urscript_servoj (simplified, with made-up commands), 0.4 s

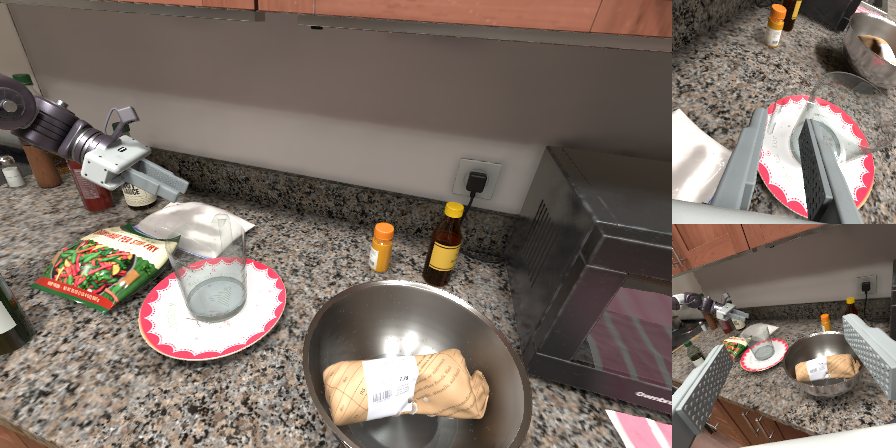R joints 35 59 -3 144 -44 9 -78, 406 -94 382, 37 93 -7, 93 -37 -2, 104. L joints 84 100 -97 74 -33 55 -124, 424 602 176, 71 -53 -47, -58 -82 4, 29. Torso joints 796. Camera 336 12 464, 50 69 -53, 83 -56 5
right: servoj([0.6121, 1.0331, -0.0462, 2.5113, -0.7761, 0.1549, -1.3650])
right: rq_move(0)
left: servoj([1.4674, 1.7531, -1.6980, 1.2846, -0.5718, 0.9652, -2.1729])
left: rq_move(184)
set_torso([0.796])

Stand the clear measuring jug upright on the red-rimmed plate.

left: servoj([1.4470, 1.7557, -1.6561, 1.2769, -0.6079, 0.9747, -2.1891])
